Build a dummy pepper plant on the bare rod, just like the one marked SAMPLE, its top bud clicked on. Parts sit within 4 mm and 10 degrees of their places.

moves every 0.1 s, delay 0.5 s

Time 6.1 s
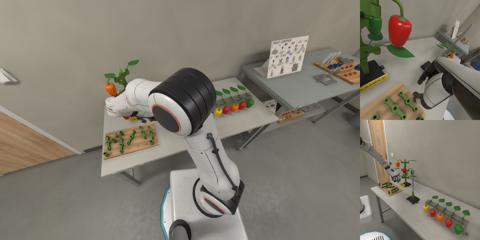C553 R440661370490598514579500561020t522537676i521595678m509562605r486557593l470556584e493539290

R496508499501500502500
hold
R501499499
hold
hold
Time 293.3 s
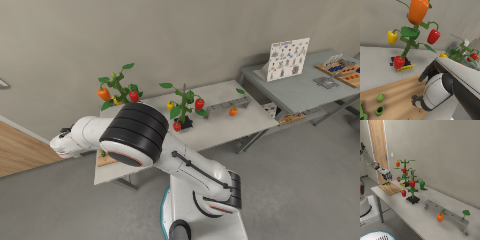C553 R396663340490598519556490582030t522531676i522603678m509562605r486558593l470555584e473550277

R494509498t500502500i499498500m500500501r500499500l501500500
R499504499t500506499i500492499m500500499r500500499l500500499
Rt500498501i500502501m500500502r500500501l500500501
Ri500502500
hold
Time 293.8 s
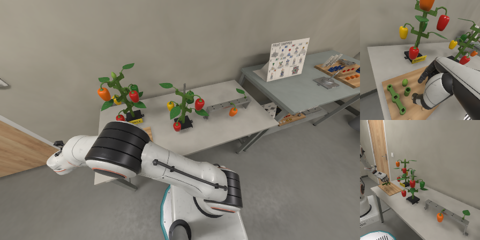C553 R381675333475594522558497581021t521536676i522596678m509562605r486558593l470555584e465558275

hold
hold
hold
hold
hold
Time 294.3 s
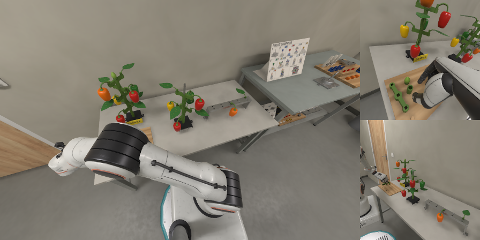C553 R380676333474594522558498581020t521537677i522595678m509562606r486557593l469555585e464558275

R500500501
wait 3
R496504503
R490509507
R488513509
R491513508
R496513504
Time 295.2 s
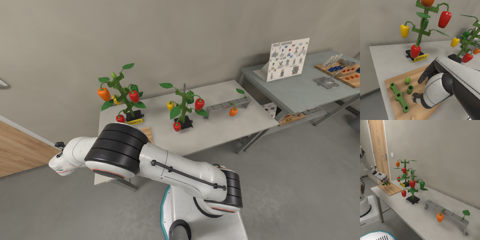C553 R380677333474594522558498581020t521537677i522595678m509562606r486557593l469555585e464559275

R499511501
R500506500
hold
hold
Rt500504500i499498500
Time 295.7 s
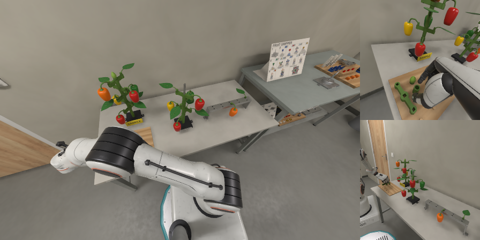C553 R375683337474594521558498581020t521537677i522595678m509562606r486557593l469555585e459566277

Rt500506500i500496500
Rt500506500i500496500
Rt500505500i500495500
Rt500505500i500495500
Rt500505500i500495500
Rt499505500i500495500
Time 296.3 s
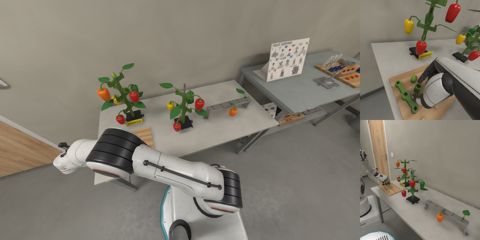C553 R375685337474594522558498581018t522539677i522594678m509562606r486557593l469555585e459567277

Rt500501500i500499500
Rt500505498i500495498m500500498r500500499l501500499
Rt501510497i501490497m500499495r500500496l501501496
R501498500t502513496i502488496
R501494500m500500495r500500496l501501496
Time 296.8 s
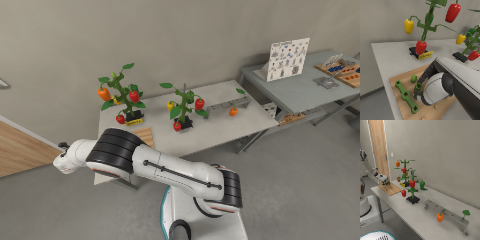C553 R375685337473594522558498581007t521547677i522588679m509562606r486557593l469555585e459567277

R501489500t502514496i502489497m500500495r500500496l501501496
R501485500r500500496
R501483500t501513496m500500496r500501496l500501497
R501486500i501488496m500500496r499501496l500501497
R501491500
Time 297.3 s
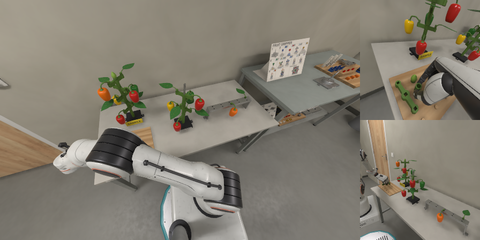C553 R375685337474594522558498581005t521548677i522586678m509561601r486557590l470556581e459566277

R500495500m500500496r499501496l500501497
hold
R501499499m500501496r500502497l500501497
hold
hold
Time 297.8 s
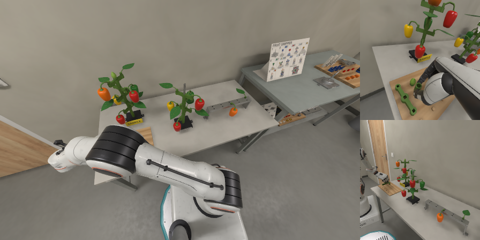C553 R375678337474594522558498581004t521549676i522586678m509562594r486558583l470558576e461563277

Rt502512497m500501499r499502499
R504496501
R509490503499501500500
R518482506499504500500
R529476510499506500500
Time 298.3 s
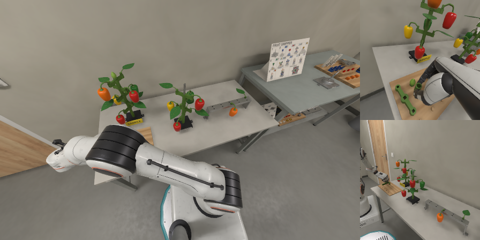C553 R375677337473594522558498581005t521549676i522586678m509563590r486560580l469559572e461563276

R540471514499507500500
R548467517499508500500
R552465519499509499500
R553465519499509498500
R554465519499509498500
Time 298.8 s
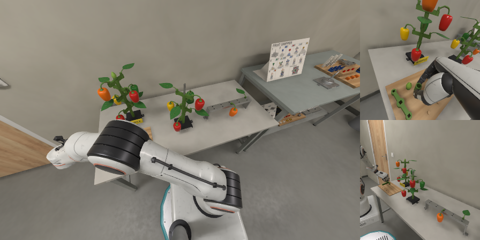C553 R382671339474594522562499579006t521548677i522586678m509564589r485561579l469559572e467556277

R554466519500508498500
R554466519501508498500
R553465520501507499500
R552465520500507499500
R552464521500507498500
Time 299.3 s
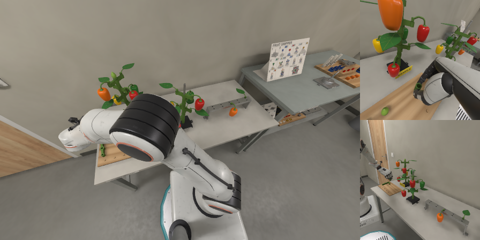C553 R409653349477595523573500569006t521548677i522586678m509564589r485561579l469559572e486540279

R551465521501506498500
R552463522502506498500
R551464520501506498500
R551464520501506498500
R552463521502506498500
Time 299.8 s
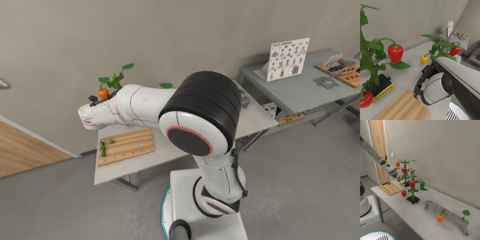C553 R437635359481595526580500560006t521548677i522586678m509564589r485561579l469559572e508530276

R551463520502505499500
R552461519502506499500
R552462518501506498500
R551464516501506498500
R549466514502505498500
